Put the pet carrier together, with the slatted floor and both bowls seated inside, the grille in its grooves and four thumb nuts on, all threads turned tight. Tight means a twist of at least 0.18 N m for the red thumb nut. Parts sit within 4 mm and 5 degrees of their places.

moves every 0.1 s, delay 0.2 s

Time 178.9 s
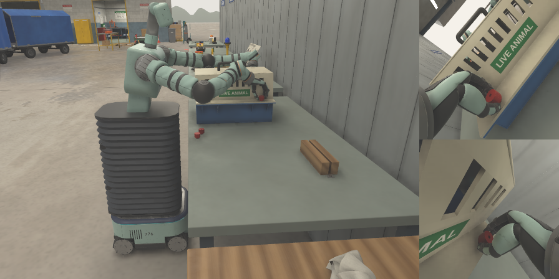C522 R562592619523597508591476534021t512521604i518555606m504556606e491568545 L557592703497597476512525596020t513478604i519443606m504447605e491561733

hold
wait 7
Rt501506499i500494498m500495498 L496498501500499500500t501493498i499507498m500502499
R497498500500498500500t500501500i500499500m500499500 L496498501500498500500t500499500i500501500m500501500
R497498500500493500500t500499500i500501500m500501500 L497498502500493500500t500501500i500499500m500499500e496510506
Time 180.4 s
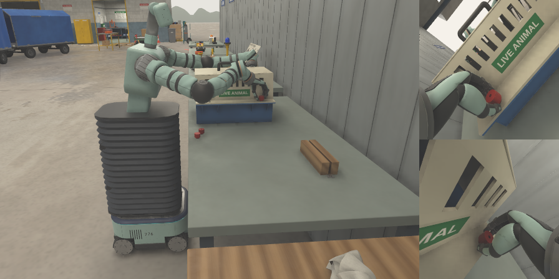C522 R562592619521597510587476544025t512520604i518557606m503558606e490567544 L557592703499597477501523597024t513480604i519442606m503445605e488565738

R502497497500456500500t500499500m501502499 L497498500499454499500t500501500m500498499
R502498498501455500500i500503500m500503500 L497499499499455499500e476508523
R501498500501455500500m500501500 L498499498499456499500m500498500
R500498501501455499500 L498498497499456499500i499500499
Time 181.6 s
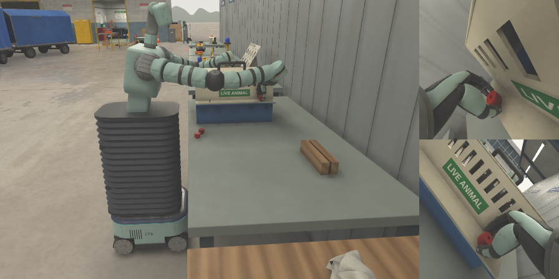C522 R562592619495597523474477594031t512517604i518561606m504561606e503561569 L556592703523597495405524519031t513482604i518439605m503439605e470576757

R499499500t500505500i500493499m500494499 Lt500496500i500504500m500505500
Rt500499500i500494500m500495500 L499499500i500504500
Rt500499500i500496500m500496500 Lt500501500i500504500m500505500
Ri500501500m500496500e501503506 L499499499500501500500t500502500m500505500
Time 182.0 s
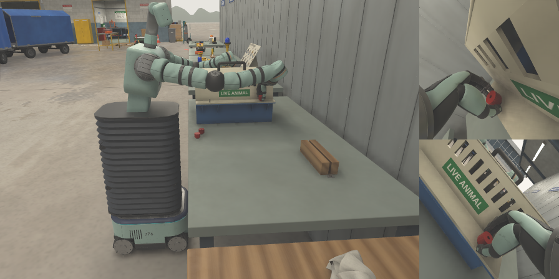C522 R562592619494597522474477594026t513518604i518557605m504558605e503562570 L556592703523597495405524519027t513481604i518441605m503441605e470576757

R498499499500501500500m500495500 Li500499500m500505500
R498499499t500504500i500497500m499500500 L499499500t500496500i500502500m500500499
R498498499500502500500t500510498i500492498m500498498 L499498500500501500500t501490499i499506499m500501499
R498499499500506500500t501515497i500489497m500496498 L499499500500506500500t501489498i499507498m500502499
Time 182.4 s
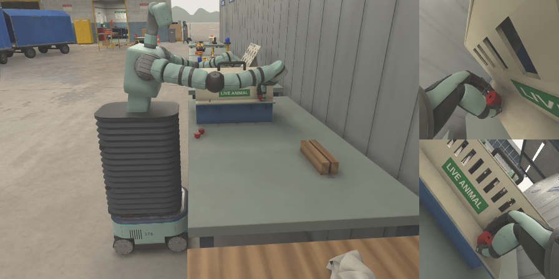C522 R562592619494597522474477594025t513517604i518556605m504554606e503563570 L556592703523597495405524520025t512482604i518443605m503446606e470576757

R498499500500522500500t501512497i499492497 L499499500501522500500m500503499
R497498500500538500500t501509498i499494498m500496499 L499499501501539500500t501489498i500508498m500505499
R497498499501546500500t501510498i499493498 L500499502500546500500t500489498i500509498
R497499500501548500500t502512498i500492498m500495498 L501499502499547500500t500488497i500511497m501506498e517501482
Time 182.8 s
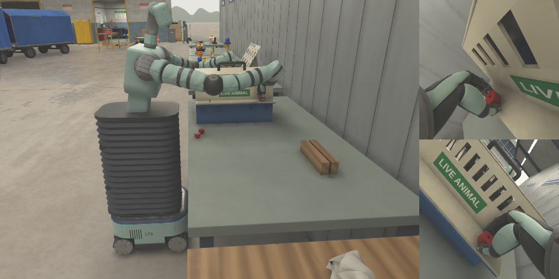C522 R562592619498597522490478597022t513520604i518553605m503555605e500566563 L556592703521597492409523535022t513479604i517444605m503446605e469575758

R497499500500548499500t502513497i500490497e481501472 L501499501499547500500t500487497i500512497
R497499501501546499500m501494497 L500499500499547500500
R497499502502542499500t503511497m501493497 L500499500500543500500t499488497
R497498502501538499500 L500499500500538499500i499513496
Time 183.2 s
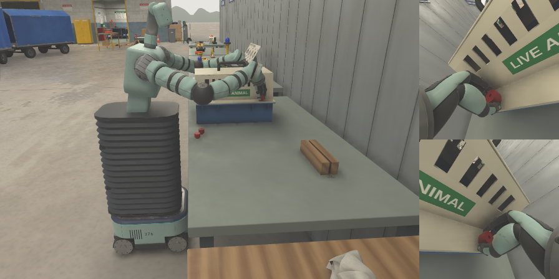C522 R562592619513598517556478580021t512521604i518554605m503556605e490570546 L556592703510597479454523586021t514478604i518443606m503446605e476573753

R498497501501530499500 L499499500500530500500
R498497501500516499500 L497499500501515500500
hold
R497497501500501500500 L497499501501500500500
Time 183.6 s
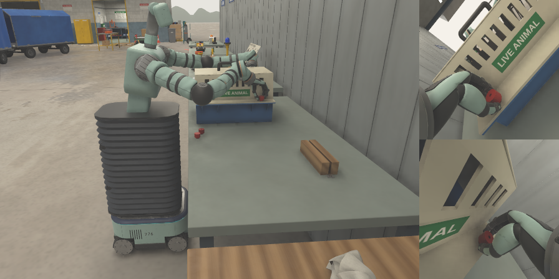C522 R562592619522597509590476538021t511521604i519554605m504556605e490570546 L557592703497597475508525596020t514478604i519443606m504446605e491562734

Rt505511498
hold
R498498500 L497498500500500500500
hold
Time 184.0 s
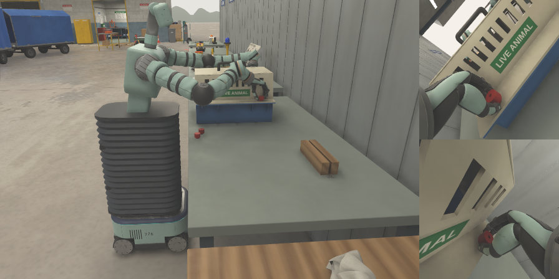C522 R562592619522597508591476534021t511521604i519554605m504556605e491570546 L557592703497597476512524596020t513478604i518443605m504447605e492561733

hold
R498498501
Rt503508498i499492498m500495498 Lt499491498i499508498m500503499
Rt501502500i500498500m500499500 L497499501500499500500t500497500i500502500m500501500
R497498500500498500500t500499500i500501500m500501500 L497499501500497500500t500501500i500499500m500499500
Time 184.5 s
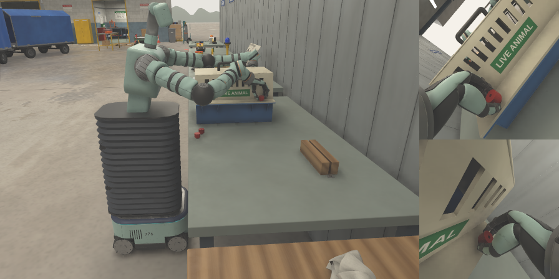C522 R562592619522597508591476534021t512521604i519554605m504556605e491570546 L557592703497597477512524596021t513478604i518444605m504447605e492560732

R498498500500493500500t500499500i500501500m500501500 L497499501500493500500t500501500i500499500m500499500
R498498500500486500500t500498500i500501500m500501500 L497499501500486500500t500502500i500498500m500498500
R498499500499472501500t500497500i500502500m500502500 L497499501500472499500t500503500i500498500m500498500
R499499499499460501500t500497500i500503499m500503499 L497499501500460499500t500503500i500497500m500497500
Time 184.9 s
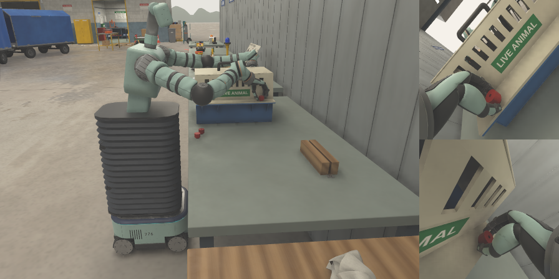C522 R562592619522597510588476541025t512520604i519557606m504558606e490570546 L557592703498597477504523597024t513480605i519441606m503445605e490563736

R500498497500456500500m500503499 L497498500499456499500
R502497497501456500500i500503500 L497498499499455499500t500501500m500497500
R502498498501455500500i499502500m500501500 L497498498499455499500i499500500m500497500
R501498500501454500500 L497498498499456499500
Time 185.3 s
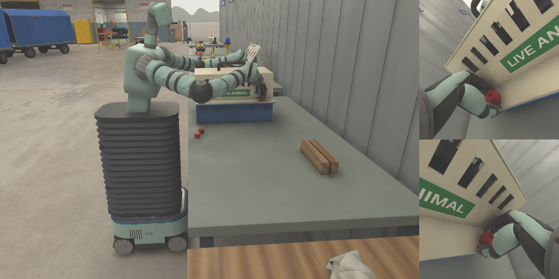C522 R561592619512598519551478583030t512517604i519560605m503562605e490568544 L556593704512598481449522583030t513483605i519438606m503442606e476572753

R500498501501454500500 L498498498499456500500
R500497501500459499500 L499498498499460499500
R499497501500476499500 L499497499499476499500
R497498500 L499497500499491499500
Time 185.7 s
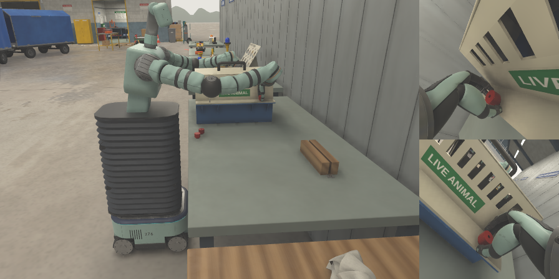C522 R562592619498597524494476597032t512517604i518561605m503562605e500566561 L556593703520598491411522540031t512483605i518438606m503439606e469570760

hold
hold
hold
Rt500501500 Lt500499500i500503500m500501500
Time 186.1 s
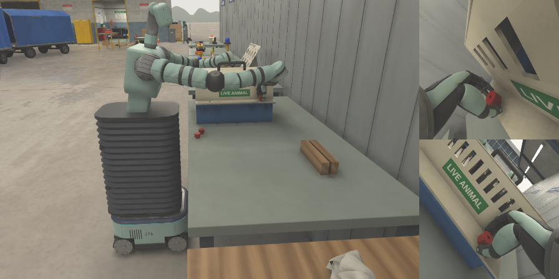C522 R562592619494597524474476593031t512517604i518561605m503561605e503562570 L556592703523597495405524519032t513483605i518438606m503439606e470571759

Rt500505500i500496500m500496500 Lt500494500i500507500m500506500
Li500507500
Rt500502500i500496500m500495500 L499498500500501500500t500499500i500507500m500506500
R498498501t500499500i500496500m500495500 Li500502499m500506499
Ri500496500m500495500 Lm500506500
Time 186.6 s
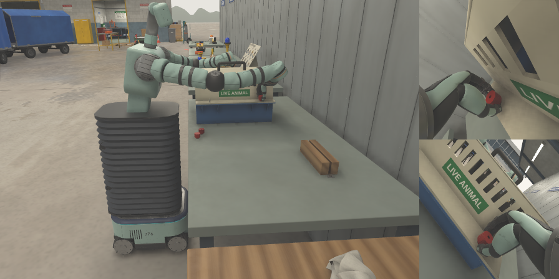C522 R562592619494597523474476594028t512519604i518559605m504560605e503562570 L556592703523597495405524519026t513481605i518443606m503442606e470571759

R498498500500501500500i500496500m500495500 Lt500496499i500506498m500501499
R498499500500502500500t500502500i499500500m500500499 L499498500500502500500t501490498i500510498m500501499
R498499499500506500500t501509499i499497499m500499499 L499499500500506500500t501487497i499511497m500503498
R498499499500522500500t501514497i500494498m500498499e486519473 L498499500501522501500e497500503
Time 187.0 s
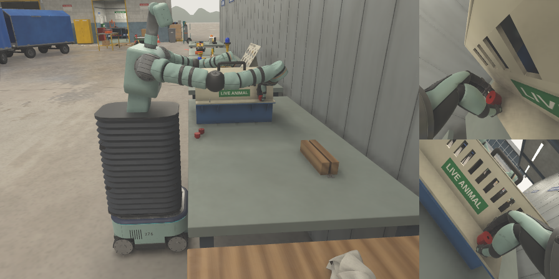C522 R562592619494597523474476594024t512517605i518555605m503554605e503562569 L556592703523597495405524520023t513482605i518444606m503447606e470571759

R497499500500539500500t502516496i500491497m500495498 L499499501501539501500
R496498500500546500500 L500499502500545500500t501487497i500512497
R497498501500547499500i499490497m500494498 L500499502499547499500t501486496i500514496m501504498
R497499501500548499500 L500499502499548500500t500485496m501505498
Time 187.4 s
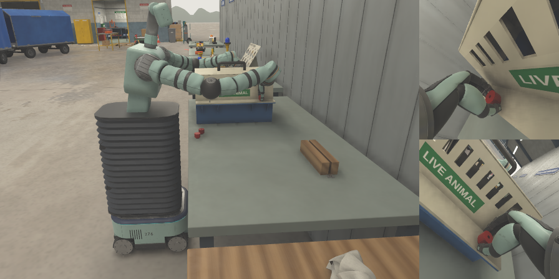C522 R562592619501597523507477597021t512520604i518555605m503555605e497568557 L556592703519598489416522550021t513480604i517445606m503447605e469570760

R496499502501547499500e489495484 L500499501499547500500i499515495
R497498502501541499500e498500497 L500499501499543500500
R497498502501536500500 L500499501500538500500
R498498502501531500500 L500499501501531499500
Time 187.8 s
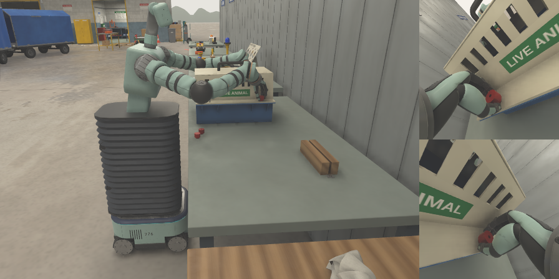C522 R562592619516597515569478569021t511521604i518555605m503555605e489568543 L557592703506597477470523592021t514479604i518444606m504446605e479569750

R498497502500517499500m501492497 L498499501501517499500
R498497501500505499500
Lt498487497i499515496
hold
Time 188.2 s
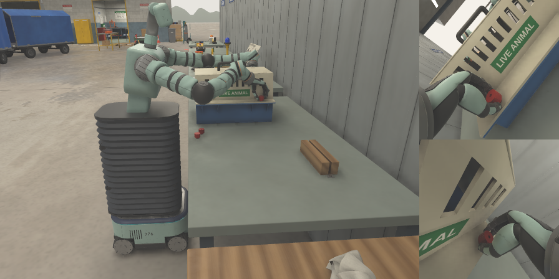C522 R562592619522597508591476535021t511522604i518555605m503556605e491569546 L557592703497597476512524596021t514478604i518444606m504447605e491560734

R498498501 L497498501500500500500i499516495
hold
L497499501
hold
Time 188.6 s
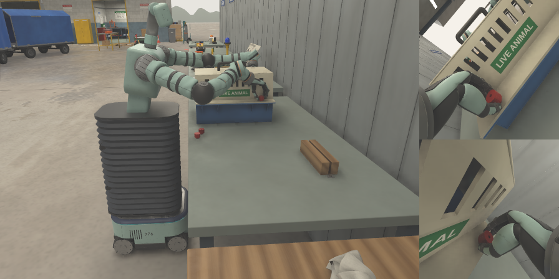C522 R562592619522597509591476534021t511522604i518555605m503556605e491569546 L557592703497597476512524596021t514479604i518444606m504447605e492560733

Rt503509498i499491498m500494498 Lt498489498i499512497m500504499
Rt501503499i500497499m500498499 Lt499496499i500504499m500501499
R498497501499499500500t500499500i500501500m500501500 L498499501500498500500t500501500i500499500m500499500
R498497500499494500500t500499500i500501500m500501500 L498499501500493500500i500499500m500499500e496510505
R499498500500487500500t500498500i500501500m500501500 L497499501500487500500t500502500i500499500m500498500
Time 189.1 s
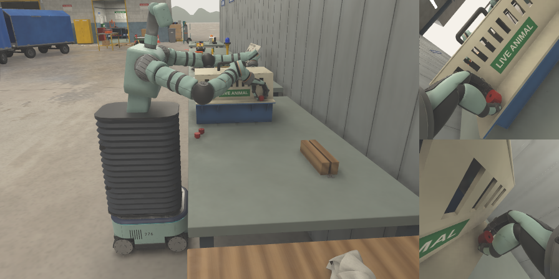C522 R562592619522597509591476534022t511521604i518556606m503556606e491569546 L557592703497597476512524596022t514479605i518443606m504446605e492560733

R499499500500473501500t500497500i500502500m500502500 L497499501501474500500t500503500i500498500m500498500
R499499499499461501500t500496500i500503500m500503500 L497499501501461500500t500504500i500495499m500494500
R500498497500457500500t500498500 L496498500500456499500t499503500
R501497497501456500500t501499500i500502499m501503499 L497498499499455499500t499500500i500498499
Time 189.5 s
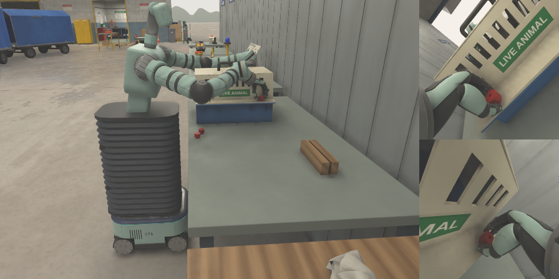C522 R561592619519597513581477554026t511519604i518558606m503559606e489567543 L557592703502597477489523597026t514481604i518441606m504444605e485567743

R501498498501455500500i500502500 L498498498499455499500i500501500m500499500
R501498500501454500500i500501500m501501500 L497499498499456499500
R500498501501454500500 L497499498499456500500
R500497501500458500500t501500501 L498498498499459500500
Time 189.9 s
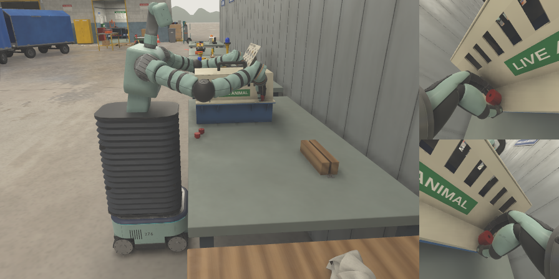C522 R562592619507597522530477593031t512517604i518561605m503562605e493567549 L556592703516598485430522568032t513483604i518438605m504439605e471572758

R499498501499474499500 L500497499499474499500
R498498501499491499500 L500497500500490499500
R497498500
hold
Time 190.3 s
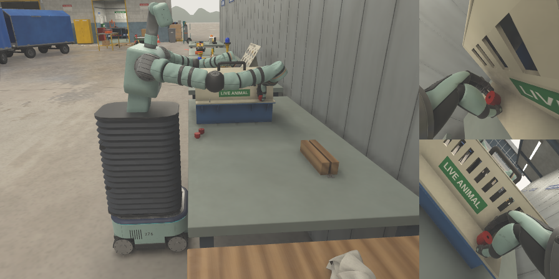C522 R562592619494597523475476594032t512517605i518562605m504561605e503561569 L556593703522597494405523521031t513483604i518439606m504439605e470571759

Rm499501500
hold
Rt500506500i500495500m500495500 Lt500495500i500506500m500505500
L499498500
Rt500501500i500495500m500495500 Lt499500500i500507500m500506500
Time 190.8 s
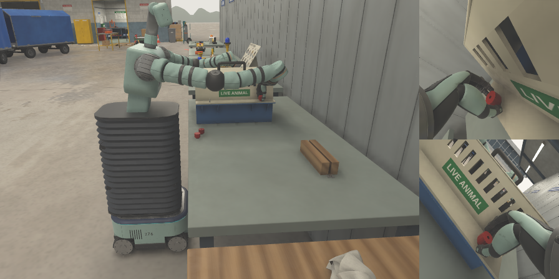C522 R562592619494597523474476594031t513517605i518562605m503561605e504561570 L556592703522597496405523520031t513483604i518439606m504439605e471571759

R497499500i500494500m500495500 Lt500501500i500507500m500506500
R497499500500501500500i500494500m500495500 L499498500500501499500i500502500m500506500
Rt500504500i500499500m500499500 Lm500506500
R498499499500501500500t501510498i499497499m500499499 L498498500500501500500t500495499i499506498m500501499
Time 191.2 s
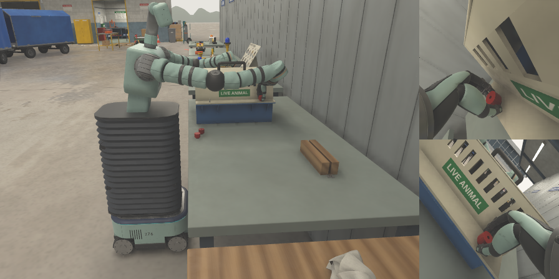C522 R562592619494597523474477594025t512518605i518556606m503555605e504561569 L556592703522597496405523520025t513483605i518445606m504446606e471571759

R498499499500502500500t502516496i499493497m500497498e501504503 L498498500500502500500t500489498i499511497m500502498
R498498500500512500500t502518495i499490496m500495497 L498499500500512500500t501484496i499514496m500504497
R497498501500530500500t502516496m500494498 L498499501500529501500t501484496i499514496m500505498e496499504
R496498500500542500500 L499499502500541500500m500505498
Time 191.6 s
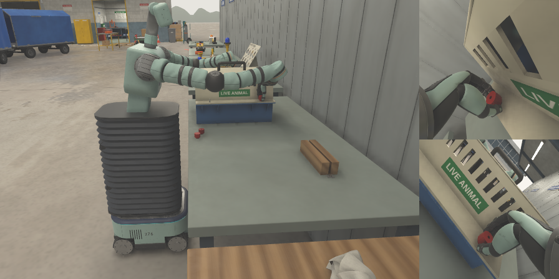C522 R562592619494597522476477594022t512520605i518555606m503555606e503562568 L556592703523597495405523522023t513482605i518446606m504447606e470571759

R496498500500547500500 L500499503500546499500t500486497
R497499500500548499500 L500499503499547499500i499515495
R498499501501547499500e485495476 L501499502499547500500
R497499502501546499500t501513496i499489497m501492497 L501499502500546500500
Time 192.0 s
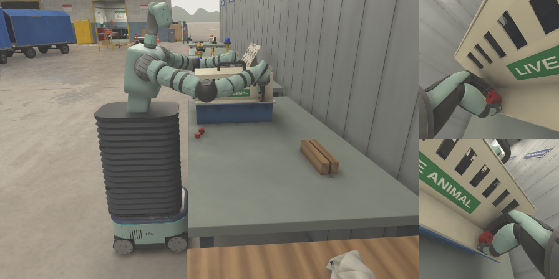C522 R562592619507598520531478593021t512521604i518555605m503556606e493568549 L556592703516597484431523569021t514480604i518445606m503447605e471570759

R498498502501543499500 L500499502500543500500
R499498501501538499500 L500499501500538500500
R499497501500524499500 L499499501500523499500t497488497i499515495m501506498
hold
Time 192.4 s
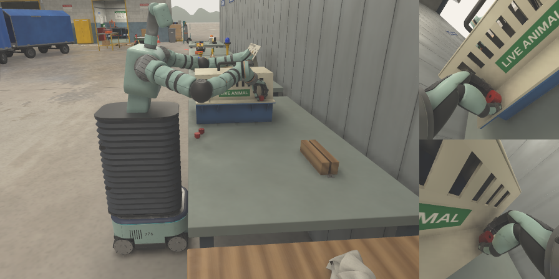C522 R561592619519597512582477552021t512523604i518556605m503557606e490566543 L556592703502597476490524597021t514479604i518444607m503447605e485566744

L498499501501502500500
hold
hold
R499498500 L498498500
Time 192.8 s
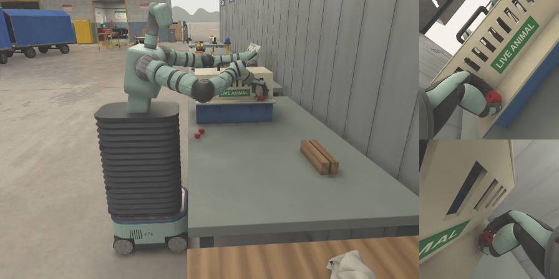C522 R562592619522597508591476534021t511522604i518556605m503557606e491567545 L557592703497597476510524596021t514479604i518444606m504447606e491561735

Rt503512497
Lt496487497i499516495
hold
Rt503511498i500490497m500492497 Lt497489497i500514496m500505498
R498498500500500500500t501504499i500496499m500497499 L498499501t499495499i500505499m500502499
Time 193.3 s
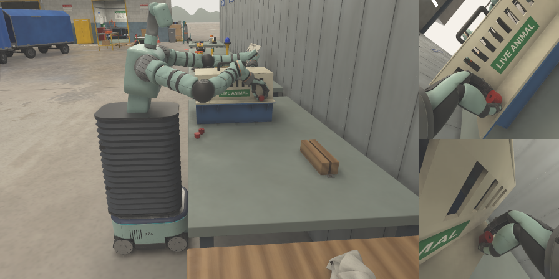C522 R562592620522597508591476534021t512522604i518556605m503557606e491567545 L557592703497597476510524597021t514480604i518445606m504447605e491561735

R498498499500499500500t499500500i500501500m500501500 L498499502500499499500t501500500i500499500m500499500
R499497499500495500500t500499500 L498499502500494499500t500501500i499498500m500499500e496509505
R499497499500489500500t500498500i499501500m500501500 L498499502500488500500t500502500i499499500m500499500
R499499499499477501500t500498500i499501500m500502500 L498499501500476500500t500503500i499499500m500498500
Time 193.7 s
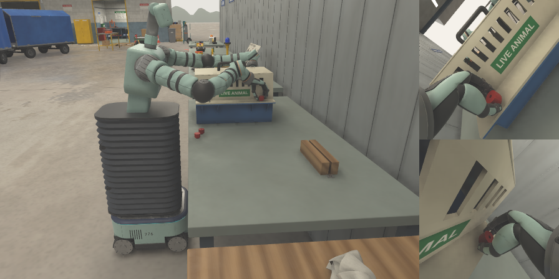C522 R561592619522597508591476535023t512522604i518557606m503558606e491567545 L557592703498597476510524597023t514480605i518444607m503446606e490561736

R499500498499463501500t500496500i500503500m500504500 L497499501500464500500t500505500i499497499m500496499
R500498498500457500500t500497500i500503500 L497498501499457500500t499503500i500494498m500493499
R501497498501456500500 L497498500499455499500t499500500i500495498m500495500
R501498498501455500500m501501499 L497498498499455499500t499498500i500498499m500498500
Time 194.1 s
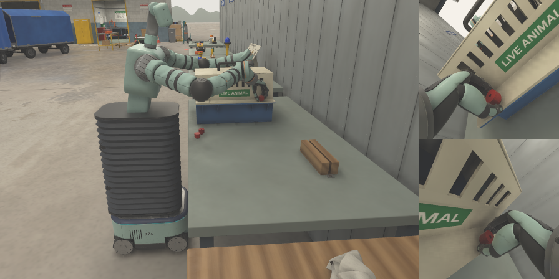C522 R561593619518598513578478558027t512520604i517559606m503560606e489565542 L557592703504597478483523596027t514482605i518441607m503444606e481570748

R500498499501454500500t501500500m501500499 L497498497499456499500i500501500e485500517
R500498500501454500500 L497498497499457500500i500502501
R501498501500456500500m500499500 L498498498499458500500
R499497501500470500500 L500497499499471499500
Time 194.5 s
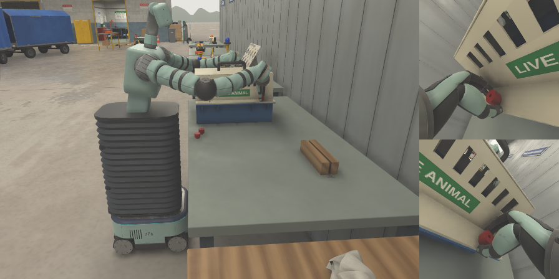C522 R562592618503597523517477596032t512517604i517561606m503563605e496566552 L556593703519597487421523558033t513483605i517437605m503439605e469572760

L500497500499488498500i500501500
R497498500499498499500
L498498499500500500500
hold
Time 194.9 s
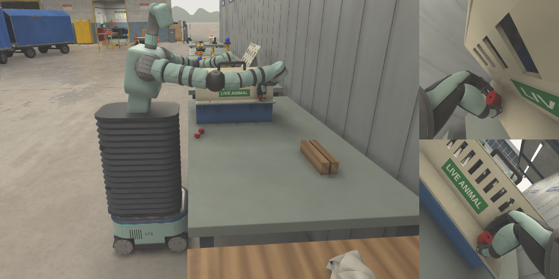C522 R562592619493597524474475593031t512517604i517561606m504561605e504561569 L556592703523597495405524520032t513483605i517438606m503439605e470572759

Rt500501500i500497500m500498500 Lt500498500i500503500m500502500
Rt500505500i500493500m500495500e501502507 L499498500t500495500i500506500m500505500
Rm500495500 Li500506500
R497499500t500499500i500493500m500495500 Lt499500500i500507500m500505500
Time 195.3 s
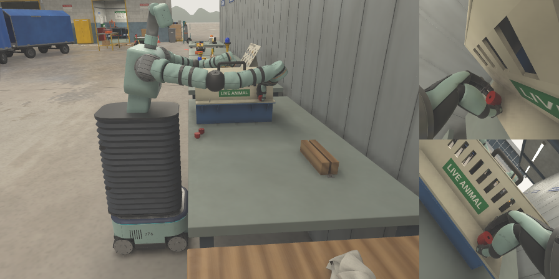C522 R562592619494597523474476594031t512517604i517561606m504561605e504561569 L556592703524597495405524519031t513483605i517439606m503439605e470573759

Rm500495500e501504506 Lt500501500i500502500m500505500
R498499500500501500500i500499499m500495500 L499498500500501500500i500501499m500505500
Rt501506499i500495498m500499499 Lt500495499i500505499m500500499
R498499499500502500500t501512498i500492498m500499499 L499498500500501500500t500489498i500509498m500502499
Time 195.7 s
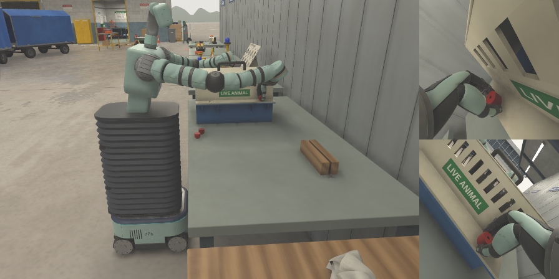C522 R562592619494597523474476594025t512517605i517554606m504555606e503563570 L556592703524597495405524520025t513482605i518444606m503445605e470572759

R498499499500504500500t501517496i500489497m500497498 L499498500500503500500t501484497i500512497m500503498
R498499499500518500500m500495498 L498499500501518500500m500504499
R497499500499536500500i499488496 L499500501501535501500t501485496i499512496m500504498e497497503
R497499500500545500500t502515497 L500499501500543500500i499513496
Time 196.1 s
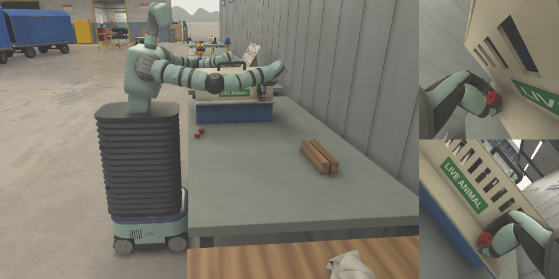C522 R562592619494597523476476594022t512519604i518553606m504555605e503564568 L556592703523597494405524521023t513481605i518445606m503446605e470572759

R497499499501548499500m500494498 L500499501499545500500t502485496i499515495m501505498
R497499500500548499500 L500499501500546500500
R497499500500547500500e488497482 L501499501500546500500i499514496
R497499501501545500500 L500499501500544500500t501486496i499515495
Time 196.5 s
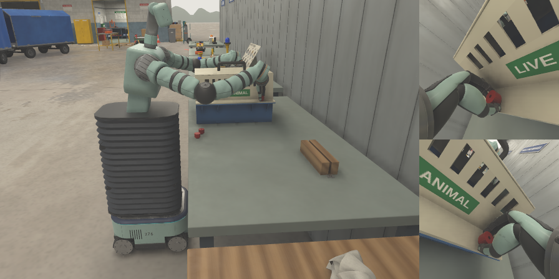C522 R562592619509598520538478590021t511521604i518553606m503556605e492570548 L556592703515597482435523572021t513479604i518444606m503446605e471571759

R497499501501543499500t504512497m501492497 L499499500500542500500
R497498501501533498500 L499499500500532500500
R498498500501516499500 L498499500501515500500
hold
